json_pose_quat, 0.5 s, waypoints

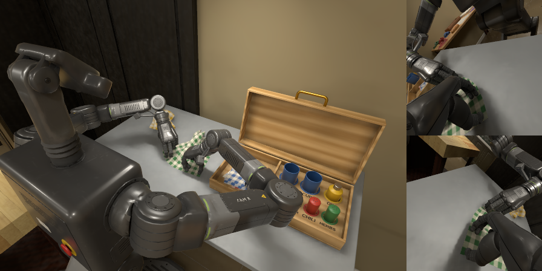R 407 -39 15, 0 0 -100, -5 100 0, 39, tips 15 20 124, 24 73 125, 7 74 125, -10 40 66, -21 39 59. L 437 130 15, 0 0 -100, 56 83 0, 38, tips 15 -21 124, 24 -73 125, 6 -74 125, -10 -40 66, -21 -39 60. Base. Camera -138 -441 724, 66 43 -62, 53 -85 -1
{"right": {"position": [0.407, -0.039, 0.015], "rotation": [0.000, 0.027, -1.000, 0.000], "gripper": 0.039, "thumb": [0.015, 0.020, 0.124], "index": [0.024, 0.073, 0.125], "middle": [0.007, 0.074, 0.125], "ring": [-0.010, 0.040, 0.066], "little": [-0.021, 0.039, 0.059]}, "left": {"position": [0.437, 0.130, 0.015], "rotation": [0.000, -0.292, -0.956, 0.000], "gripper": 0.038, "thumb": [0.015, -0.021, 0.124], "index": [0.024, -0.073, 0.125], "middle": [0.006, -0.074, 0.125], "ring": [-0.010, -0.040, 0.066], "little": [-0.021, -0.039, 0.060]}, "base": [0.000, 0.000, 0.000]}

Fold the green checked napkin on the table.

{"right": {"position": [0.407, -0.039, 0.014], "rotation": [0.001, 0.027, -1.000, 0.001], "gripper": 0.029, "thumb": [0.015, 0.026, 0.124], "index": [0.024, 0.068, 0.125], "middle": [0.007, 0.070, 0.125]}, "left": {"position": [0.437, 0.131, 0.014], "rotation": [-0.001, -0.284, -0.959, -0.001], "gripper": 0.031, "thumb": [0.015, -0.024, 0.124], "index": [0.024, -0.070, 0.125], "middle": [0.006, -0.069, 0.125], "ring": [-0.010, -0.041, 0.066], "little": [-0.021, -0.039, 0.059]}}
